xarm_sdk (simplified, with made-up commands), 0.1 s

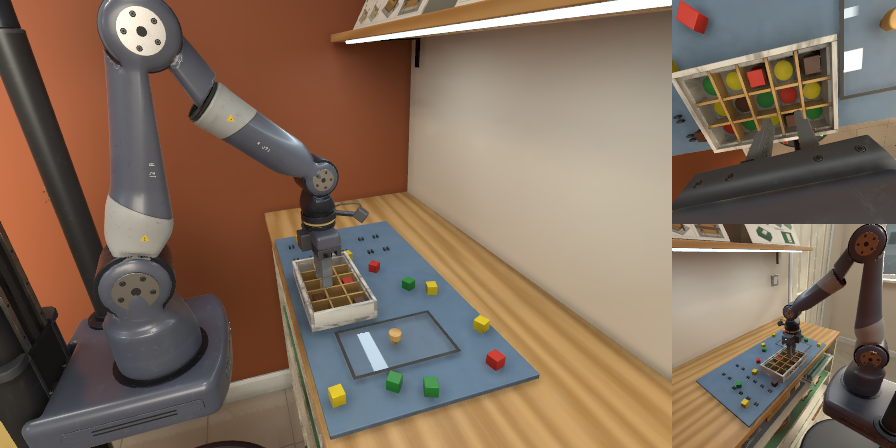R 387 53 81, 0 0 -100, 8 -100 0, 31. Base. Camera 250 -600 509, 23 88 -42, 96 -27 -5
arm.set_servo_cartesian([386.5, 52.7, 80.7, 179.8, -0.1, 4.7])
arm.set_gripper_position(242)
base.move(0.0, 0.0, 0.0)

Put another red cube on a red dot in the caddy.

arm.set_servo_cartesian([419.9, 72.3, 80.3, 179.8, -0.1, 13.2])
base.move(0.1, 0.0, 0.0)
